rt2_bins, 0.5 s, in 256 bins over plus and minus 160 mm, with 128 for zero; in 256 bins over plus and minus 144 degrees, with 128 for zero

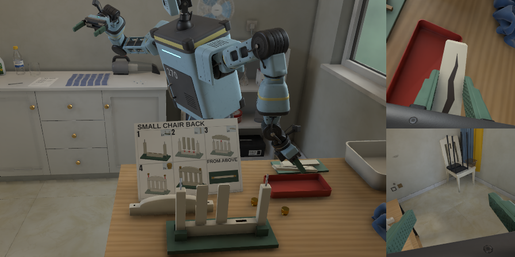R 451 -261 539, 81 51 -29, 55 -83 9, 110. L -49 664 127, -50 37 -78, 39 90 17, 35. Base. Camera 912 1336 812, -51 -75 -43, -83 55 3

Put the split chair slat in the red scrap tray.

0 128 128 128 128 128 128 0 93 125 123 122 134 124 204 128 128 128
